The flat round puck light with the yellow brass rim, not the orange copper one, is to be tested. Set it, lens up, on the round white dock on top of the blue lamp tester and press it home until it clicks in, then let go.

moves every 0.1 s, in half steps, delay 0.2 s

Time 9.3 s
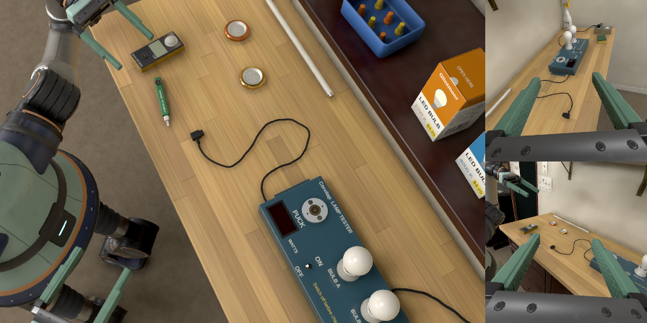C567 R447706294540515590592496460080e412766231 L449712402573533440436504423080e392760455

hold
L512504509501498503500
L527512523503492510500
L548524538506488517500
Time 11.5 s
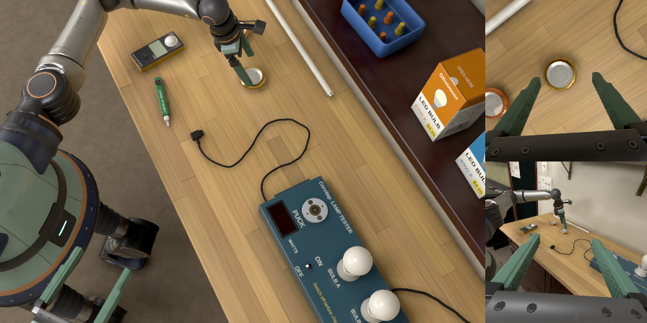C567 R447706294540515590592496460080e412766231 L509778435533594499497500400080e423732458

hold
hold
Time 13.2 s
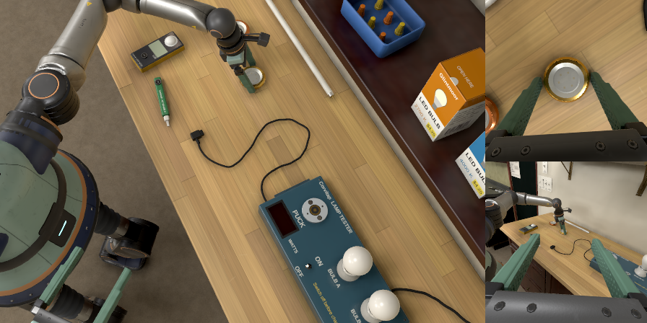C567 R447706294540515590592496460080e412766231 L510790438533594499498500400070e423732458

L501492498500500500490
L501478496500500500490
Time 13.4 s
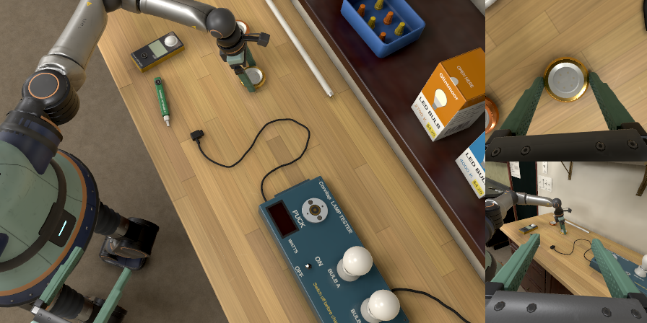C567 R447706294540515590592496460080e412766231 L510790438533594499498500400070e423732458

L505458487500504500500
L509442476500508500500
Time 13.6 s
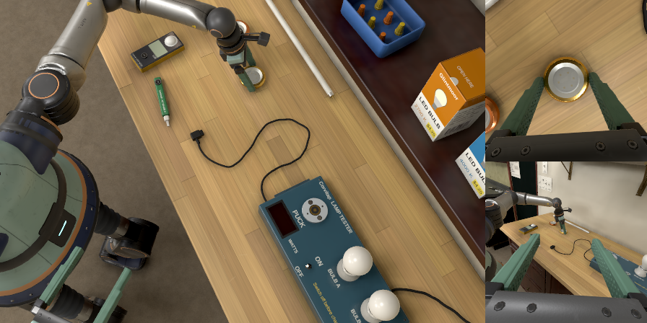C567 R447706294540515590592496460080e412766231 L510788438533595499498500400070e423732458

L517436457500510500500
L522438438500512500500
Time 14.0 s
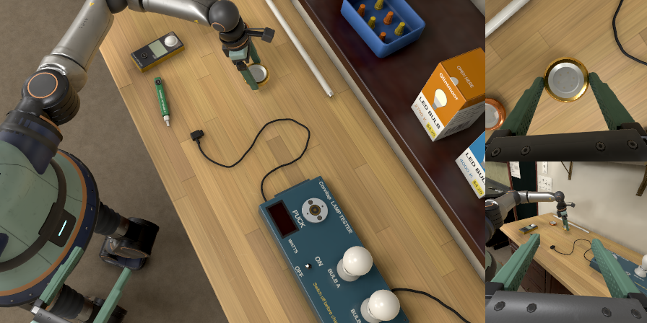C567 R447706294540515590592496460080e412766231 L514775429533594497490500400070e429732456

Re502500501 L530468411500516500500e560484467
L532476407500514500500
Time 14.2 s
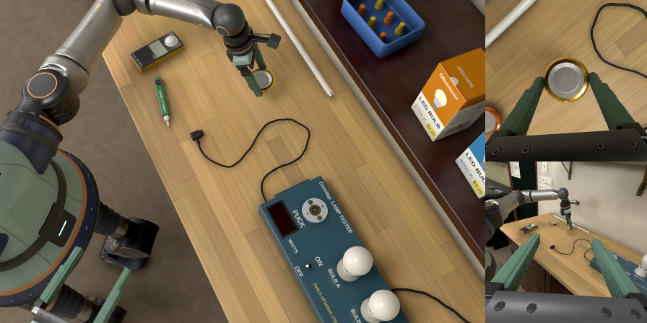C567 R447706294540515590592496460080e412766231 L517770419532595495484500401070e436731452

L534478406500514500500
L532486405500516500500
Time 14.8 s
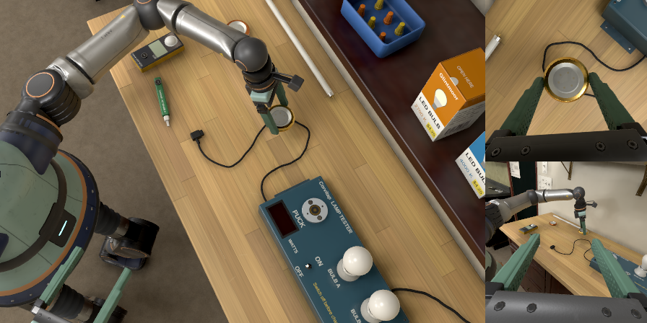C567 R447706294540515590592496460080e412766231 L528765388531594489468500405070e455726437

L532504405498516499500e544488436
L532506407498516499500
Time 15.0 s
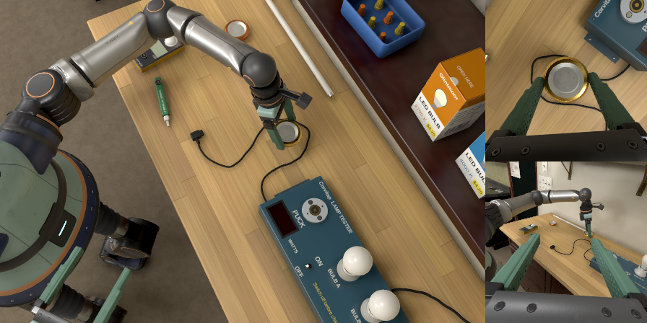C567 R447706294540515590592496460080e412766231 L531765378530595488463500407070e461725430

L530508411501514498500
L527512420501512498500
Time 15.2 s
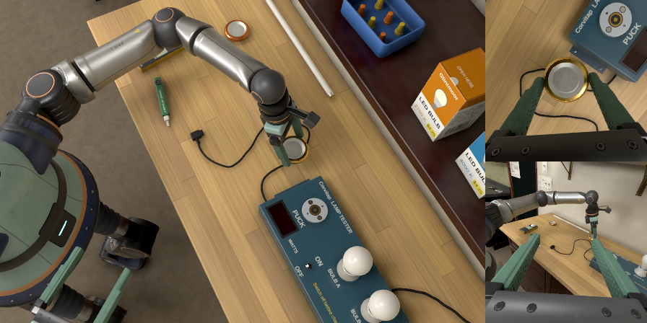C567 R447706294540515590592496460080e412766231 L535765368529595486457499410070e466724422

L520512437498508499500
L515508456498504499500
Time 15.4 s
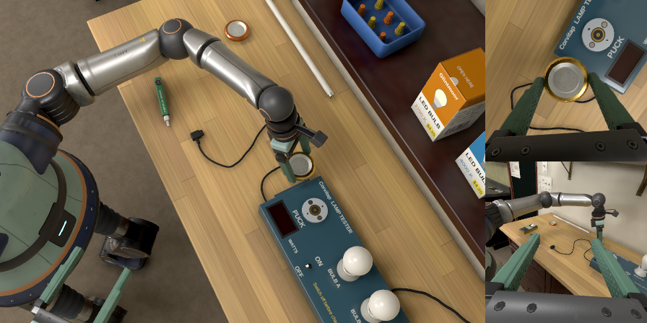C567 R447706294540515590592496460080e412766231 L538767359529595485453500412070e469724415

L510506474
hold
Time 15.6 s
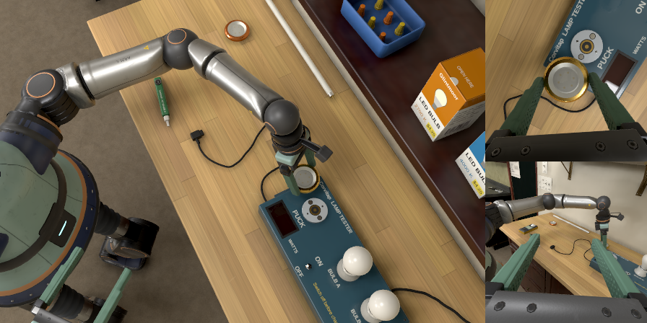C567 R447706294540515590592496460080e412766231 L540768354528595484451500413070e471724410

hold
hold
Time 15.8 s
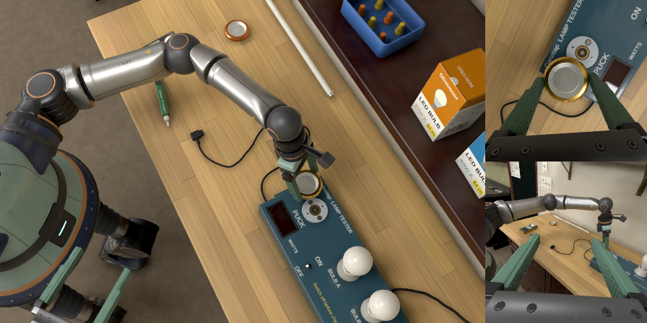C567 R447706294540515590592496460080e412766231 L540768352529594484451500413070e472724409

hold
L505500487
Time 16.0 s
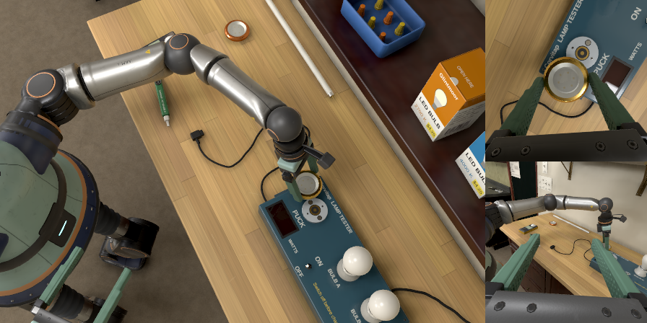C567 R447706294540515590592496460080e412766231 L540768352529594484451500413070e472724409

L511502472502502501500
L516506459
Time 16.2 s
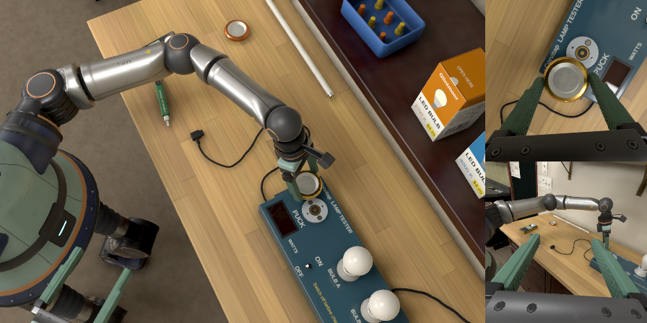C567 R447706294540515590592496460080e412766231 L541768351529594484451500413070e472724408

L517510455
L517514462
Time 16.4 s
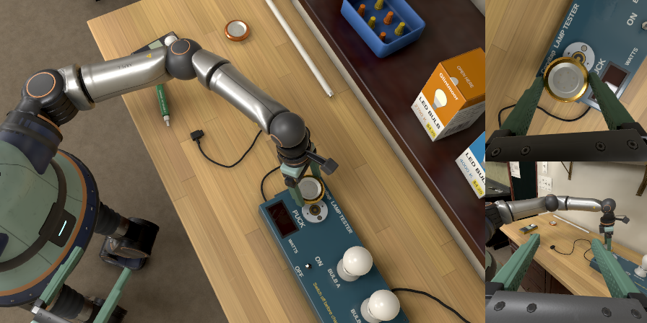C567 R447706294540515590592496460080e412766231 L543769347528595484450500413070e473724403

L514516469
L510518480
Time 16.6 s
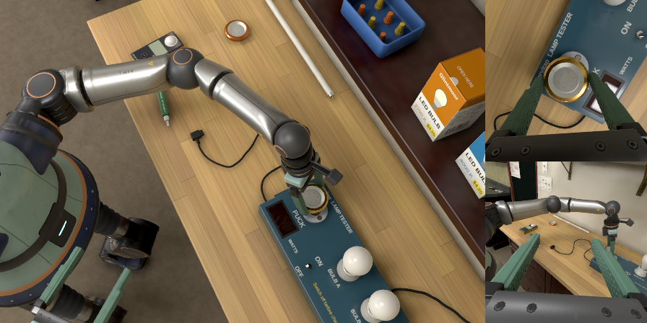C567 R447706294540515590592496460080e412766231 L544771343528595484451500413070e474725397

L504518491
L501516498
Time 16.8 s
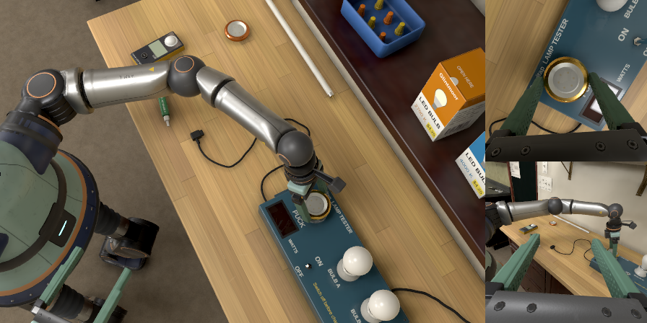C567 R447706294540515590592496460080e412766231 L546773340528595484451500413070e475725395

L500516500
L500516500
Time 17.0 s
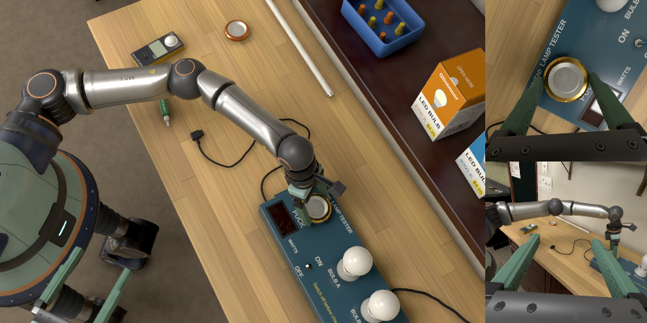C567 R447706294540515590592496460080e412766231 L546775340528595484451500413070e475726394

L498518499
L498526499
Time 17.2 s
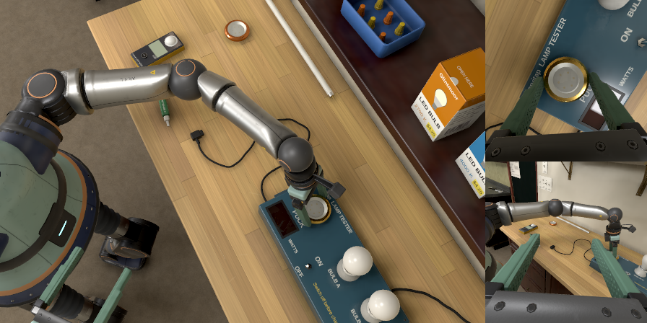C567 R447705294540515590592496460080e412766231 L546776340529594484451500413070e475727395

L497532501
L498532499
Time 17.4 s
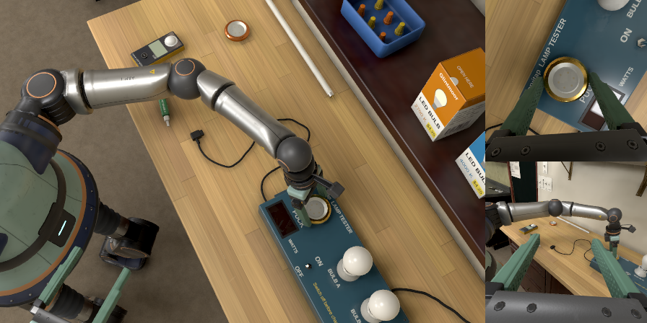C567 R446705294540515590592496460080e412766231 L546776340530594484451500413070e475727395

hold
hold
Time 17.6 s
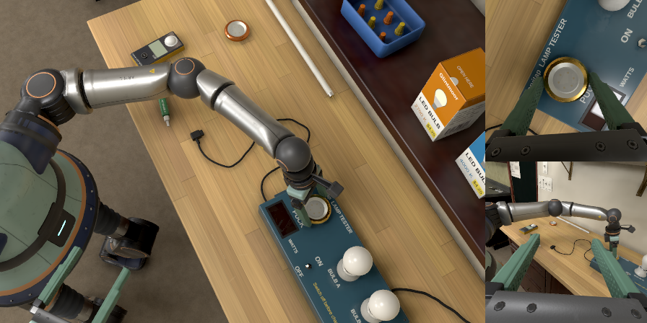C567 R446705294540515590592496460080e412766231 L546776340530594483451500413070e475728396

L498518499
L498506499
L498500499
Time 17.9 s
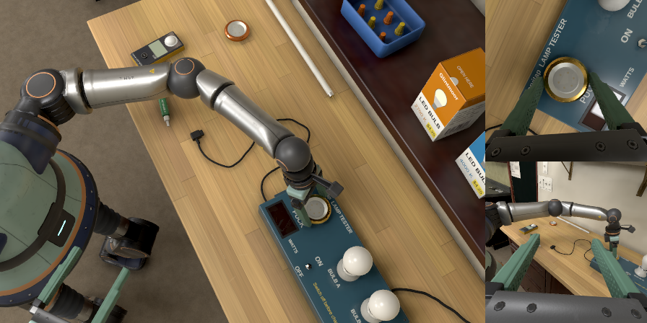C567 R446705294540515590592496460080e412766231 L546776340530594483451500413070e475727396

L498494499
hold
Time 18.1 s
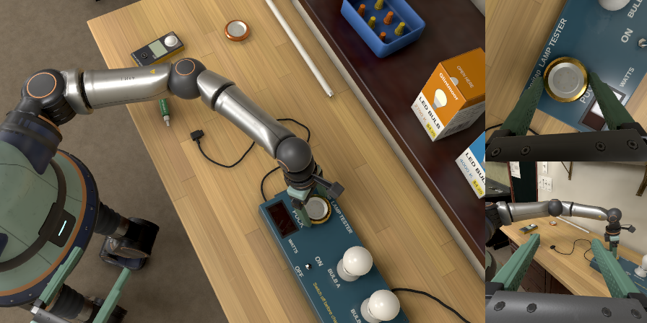C567 R447706294540515590592496460080e412766231 L546776340529594484451501413070e475727395

hold
hold
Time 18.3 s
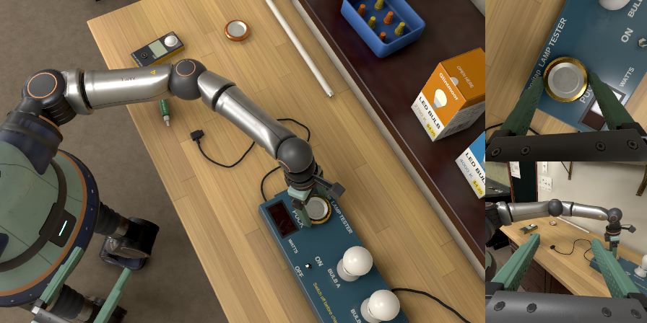C567 R447706294540515590592496460080e412766231 L546776340529595484451501413069e475727395

L500498500500500500500
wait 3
L500500500
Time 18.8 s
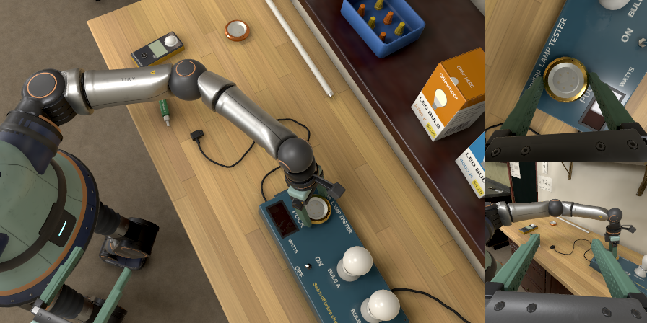C567 R447706294540515590592496460080e412766231 L546776340529595485451501413069e475727395

hold
hold
hold
L500500500500500500510
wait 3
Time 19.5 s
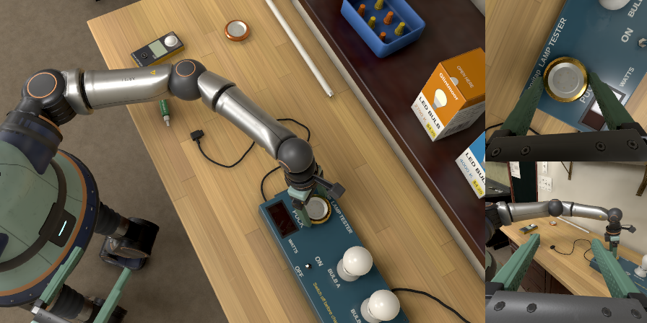C567 R447706294540515590592496460080e412766231 L546776340529595485451501413077e475727395

L497496501
L495478502
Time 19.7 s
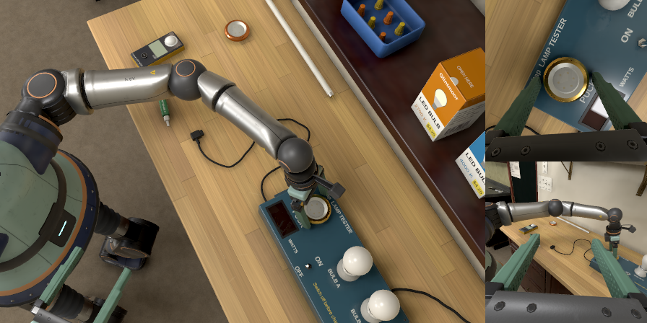C567 R447706294540515590592496460080e412766231 L546776340529595485451501413079e475727395

L492454505500502500500
L488434508
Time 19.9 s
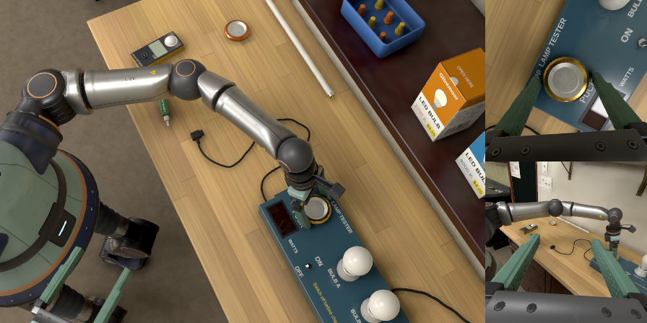C567 R447706294540515590592496460080e412766231 L545775340528595485451501413079e475726395

L486426509
L484424509
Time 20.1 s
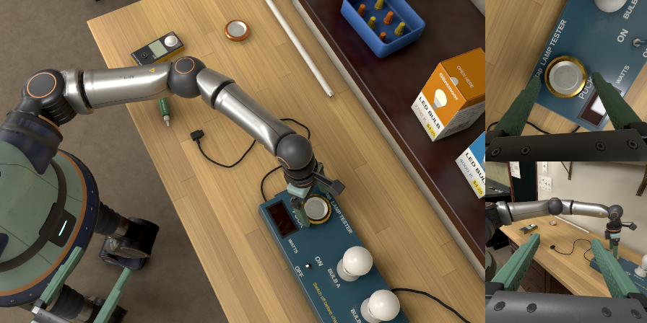C567 R447706294540515590592496460080e412766231 L544769341528595484450501413079e474723396

L484432509
L486444508
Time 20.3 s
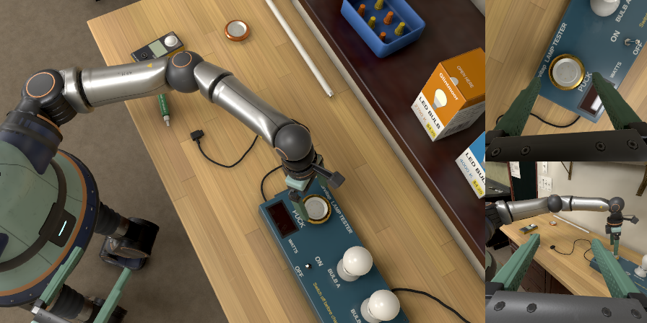C567 R447706294540515590592496460080e412766231 L543761342529595484450501413079e474719397

L491462507
L495482502
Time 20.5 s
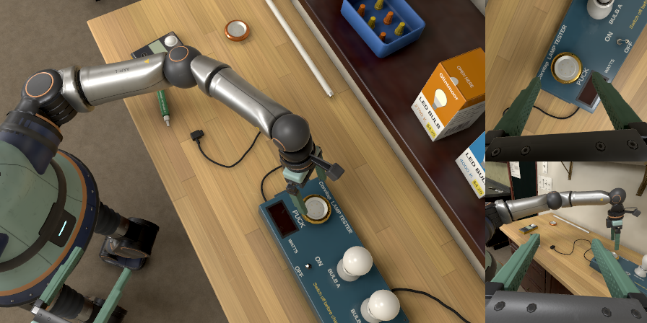C567 R447706294540515590592496460080e412766231 L541754342528595484450501413079e473716397

hold
L500500500
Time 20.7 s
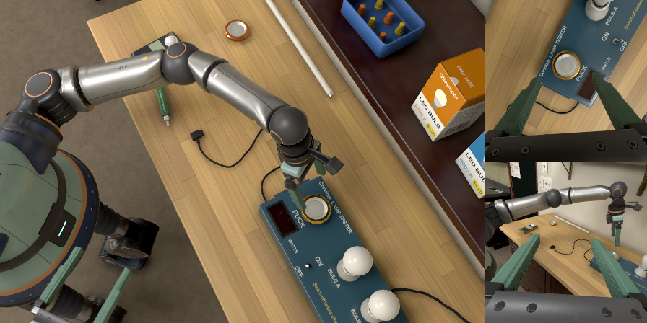C567 R447706294540515590592496460080e412766231 L540750343528595484450500413079e473715397

hold
hold
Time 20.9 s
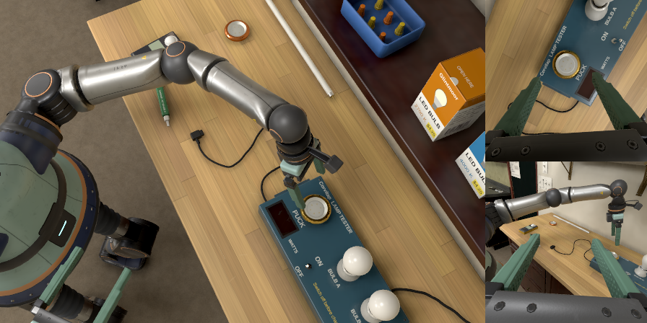C567 R447706294540515590592496460080e412766231 L540750343528595484450500413079e473715397

hold
hold
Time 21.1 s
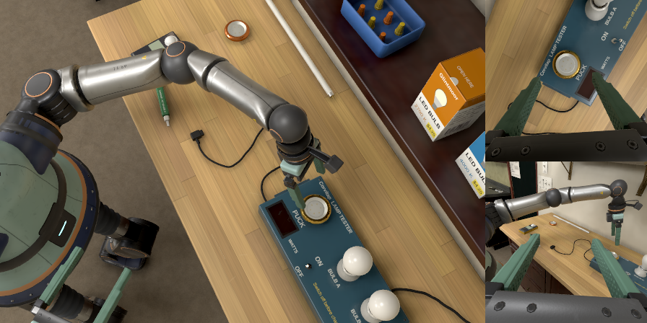C567 R447706294540515590592496460080e412766231 L540750343528595484450500413079e473715397

hold
hold
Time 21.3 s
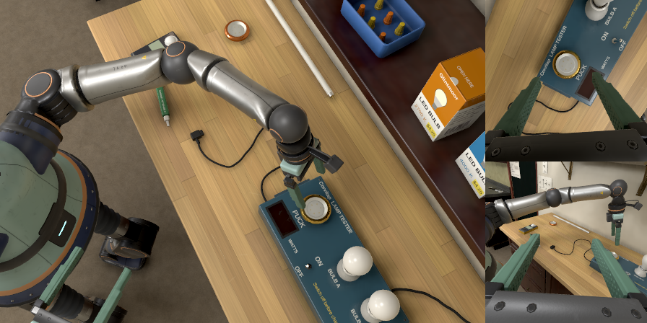C567 R447706294540515590592496460080e412766231 L540750343528595484450500413079e473715397

hold
hold
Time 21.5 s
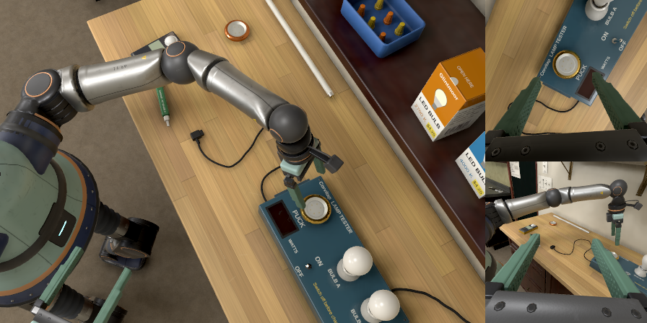C567 R447706294540515590592496460080e412766231 L540750343528595484450500413079e473715397

done
